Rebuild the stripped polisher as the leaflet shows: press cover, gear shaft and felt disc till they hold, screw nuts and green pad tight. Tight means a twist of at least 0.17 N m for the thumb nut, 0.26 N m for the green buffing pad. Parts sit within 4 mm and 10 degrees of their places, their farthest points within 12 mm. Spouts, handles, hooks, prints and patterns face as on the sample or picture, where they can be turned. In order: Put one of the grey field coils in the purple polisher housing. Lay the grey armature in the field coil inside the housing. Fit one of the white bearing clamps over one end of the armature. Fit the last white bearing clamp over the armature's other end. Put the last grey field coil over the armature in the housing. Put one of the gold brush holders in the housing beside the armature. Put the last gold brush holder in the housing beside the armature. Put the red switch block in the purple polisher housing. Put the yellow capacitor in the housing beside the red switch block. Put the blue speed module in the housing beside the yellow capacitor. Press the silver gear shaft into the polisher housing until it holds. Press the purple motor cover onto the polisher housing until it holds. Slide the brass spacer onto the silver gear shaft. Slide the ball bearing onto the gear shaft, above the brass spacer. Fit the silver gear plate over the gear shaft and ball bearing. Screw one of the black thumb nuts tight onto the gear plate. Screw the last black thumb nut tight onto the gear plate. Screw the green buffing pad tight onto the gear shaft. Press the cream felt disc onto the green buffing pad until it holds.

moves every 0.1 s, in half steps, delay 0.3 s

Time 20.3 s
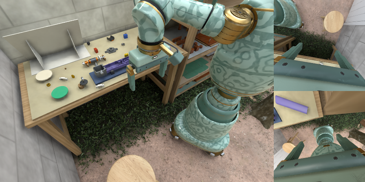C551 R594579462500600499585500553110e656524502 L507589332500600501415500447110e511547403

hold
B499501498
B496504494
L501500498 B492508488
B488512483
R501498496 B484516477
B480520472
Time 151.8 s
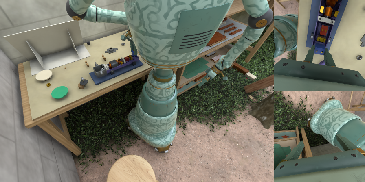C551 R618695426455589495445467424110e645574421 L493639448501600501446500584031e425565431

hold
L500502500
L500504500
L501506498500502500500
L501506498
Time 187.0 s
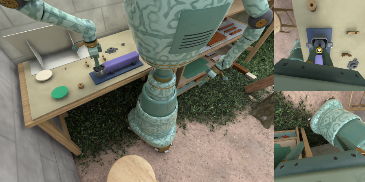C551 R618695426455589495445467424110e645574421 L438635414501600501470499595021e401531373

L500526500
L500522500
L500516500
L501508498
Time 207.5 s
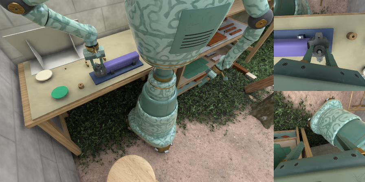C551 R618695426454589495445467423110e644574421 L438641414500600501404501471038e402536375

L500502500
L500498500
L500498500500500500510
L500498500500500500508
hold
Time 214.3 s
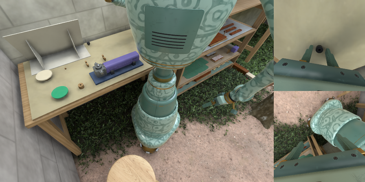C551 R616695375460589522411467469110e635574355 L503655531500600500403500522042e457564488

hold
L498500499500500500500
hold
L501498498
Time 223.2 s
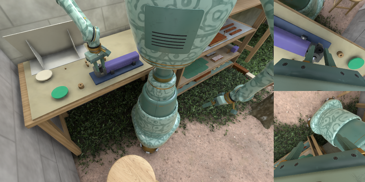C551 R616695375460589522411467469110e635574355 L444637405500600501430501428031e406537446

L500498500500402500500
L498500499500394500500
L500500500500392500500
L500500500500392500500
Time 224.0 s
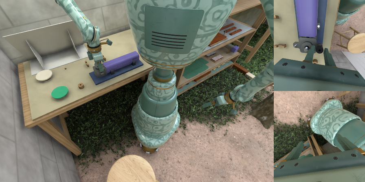C551 R616695375460589522411467469110e635574355 L444637405500600501539501408031e406536445

L500500500501392498500
L500500500501390498500
L500500500500390500500
L500500500500392500500
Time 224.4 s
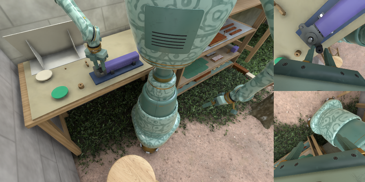C551 R616695375460589522411467469110e635574355 L444637405500600501595500467031e405535444

L500500500500392500500
L500500500500392500500
L500498500501392498500
L500498500501390498500
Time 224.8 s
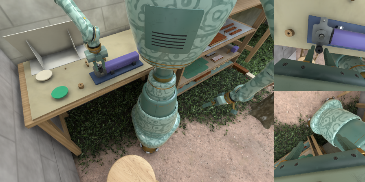C551 R616695375460589522411467469110e635574355 L444637405500600501582499557031e405535443

L500500500498390499500
L500500500498392499500
L500500500500392500500
L500500500500392500500
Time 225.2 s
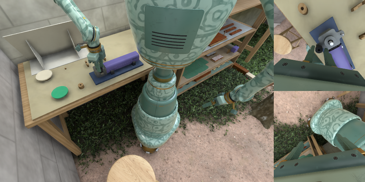C551 R616695375460589522411467469110e635574355 L444637405501600501513499599031e405534443

L500500500500392500500
L500498500500390500500
L500498500501394498500
L500500500501416498500
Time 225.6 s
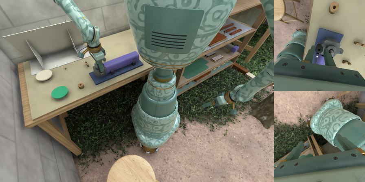C551 R616695375460589522411467469110e635574355 L444637405501600501435500576031e405534442

L500500500500440500489
L500500500500466500500
hold
hold
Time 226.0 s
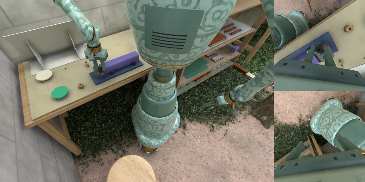C551 R616695375460589522411467469110e635574355 L444637405501600501401500516031e405534442

L500500500500506500496
L500500500500526500500
L500500500500550500500
L500500500500578500500
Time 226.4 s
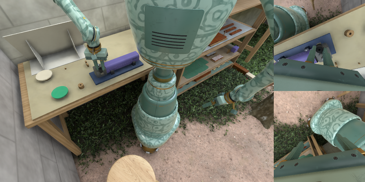C551 R616695375460589522411467469110e635574355 L444637405501600501400500507023e405534441

L500500500499602502500
L500500500499612502500e502504507
L500500500500614500500
L499500502500614500500
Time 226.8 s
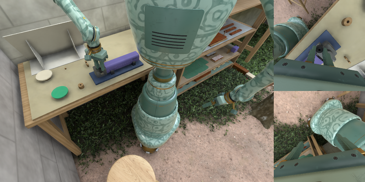C551 R616695375460589522411467469110e635574355 L444637405501600501414500551023e405534442

L499500502502614501500
L499500502502614501500
L499500502502614501500
L499500502502614501500
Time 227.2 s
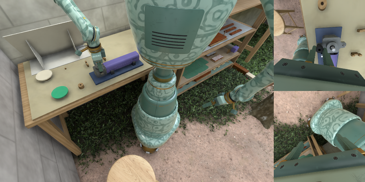C551 R616695374460589522411467469110e635574356 L445637405501600501484499599023e405534443

L498500503502614501500
L498500503502614501500
L499500504502614501500
L499500504502614501500
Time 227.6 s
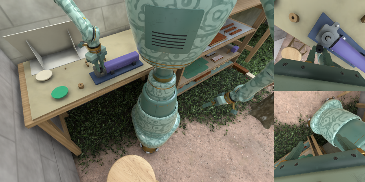C551 R616695374460589522411467469110e635574356 L444637404501600501565499576023e405534443

L499500504502614501500
L499500504502614501500
L499500504502614501500e504508508
L502500504502614501500
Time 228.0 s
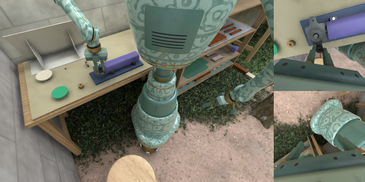C551 R616695374460589522411467469110e635574356 L444637404501600500600499499023e405534443

L502500504502614501500
L502500504503614500500
L502500504503614500500
L502500504503614500500
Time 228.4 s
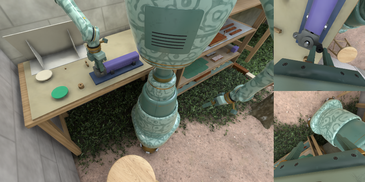C551 R616695375460589522411467469110e635574355 L444637404501600500572499430023e406535445

L503500502503610500500
L503500502503590500500
L502500501501564498500
L502500501501534498500
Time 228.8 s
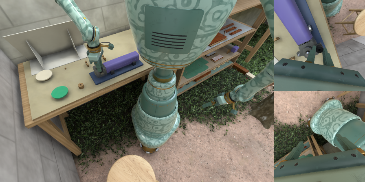C551 R616695374460589522411467469110e635574355 L444637405500600500493500400023e406536445

hold
hold
L502500501501500498510
L502500501501500498507
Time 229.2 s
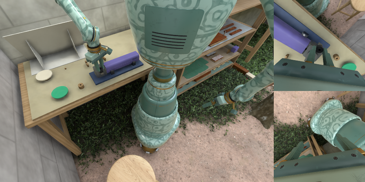C551 R616695374460589522411467469110e635574355 L444637405500600501445501417023e406536445

L500500500500496500500
L500498500500476500500
L501498498500450500500
L501500498500420500500
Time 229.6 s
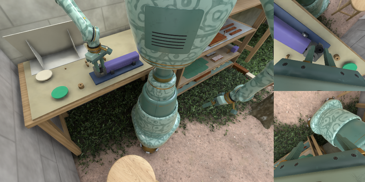C551 R616695375460589522411467469110e635574355 L444637405501600501445501416030e406536445

L500500500501396498500
L500498500501388498500
L500498500500386500500
L500500500500386500500
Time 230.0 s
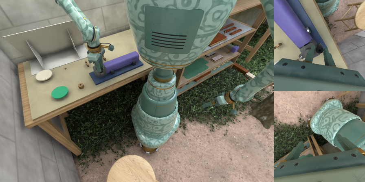C551 R616695375460589522411467469110e635574355 L444637405501600501489501401030e406536445

L500500500500386500500
L500500500500386500500
L500500500500386500500
L500500500501386498500
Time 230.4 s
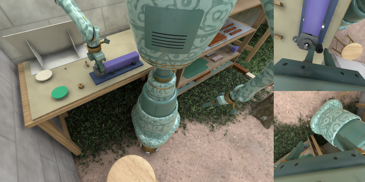C551 R616695375460589522411467469110e635574355 L444637405501600501569500428030e406535444

L500500500501386498500
L500500500500386500500
L500498500500386500500
L500498500500384500500
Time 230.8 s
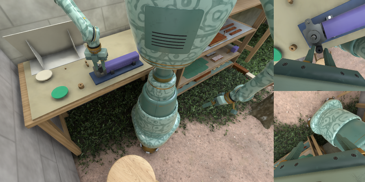C551 R616695375460589522411467469110e635574355 L444637405501600501600499495030e405535443

L500500500500386500500
L500500500500386500500
L500500500501386498500e501502506
L500500500501386498500
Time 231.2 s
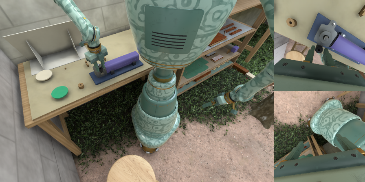C551 R616695375460589522411467469110e635574355 L444637405500600501559499581030e405534443

L500500500500386500500
L498498499498386499500
L500498500500386497500
L500500500500386500500
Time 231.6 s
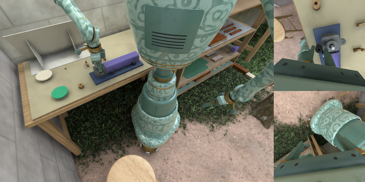C551 R616695375460589522411467469110e635574355 L444637405500600502476499597030e405535443

L500500500500390500500
L500500500500410500500
L500500500500434500490
L500500500500464500500
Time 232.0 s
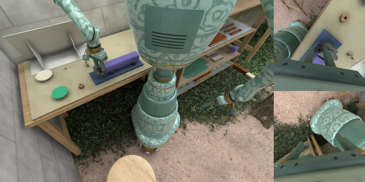C551 R616695375460589522411467469110e635574355 L444637405500600501416500554030e405534442

hold
hold
L500498500500506500496
L500498500500526500500
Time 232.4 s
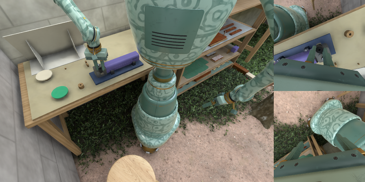C551 R616695375460589522411467469110e635574355 L444637405500600501400500504024e405534442

L500498500500550500500
L500498500500578500500
L500498500500602500500
L500500500500612500500
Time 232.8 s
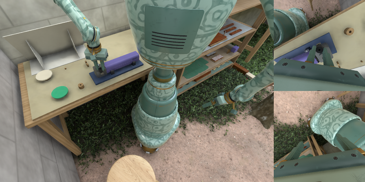C551 R616695375460589522411467469110e635574355 L444637405500600501402500518024e405534442

L500500500500614500500
L499500502500614500500
L499500502499614502500
L499500502500614503500
